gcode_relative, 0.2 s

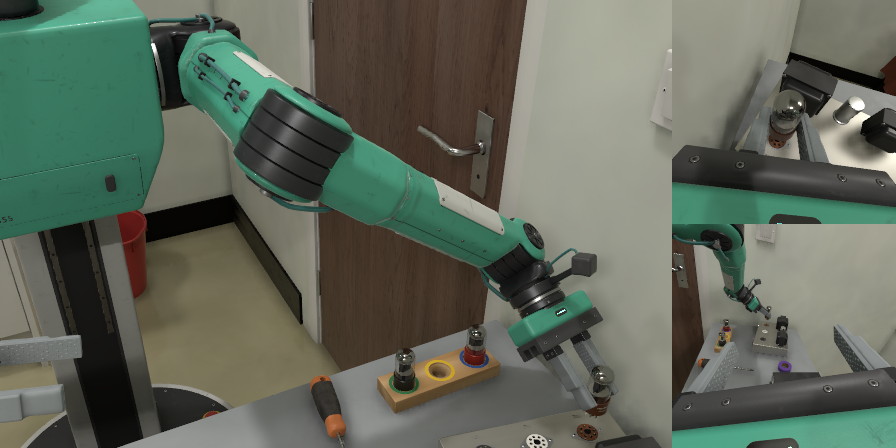R 580 -34 347, 20 98 -7, 92 -16 36, 110. L 647 557 124, 81 12 -57, 14 -99 0, 30. Camera 1080 0 768, -77 35 -53, 42 91 -1

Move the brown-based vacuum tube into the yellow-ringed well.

T2 G91 G1 X-21.5 Y-10.0 Z-0.3 A0.0 B0.2 C-1.0 S20.2
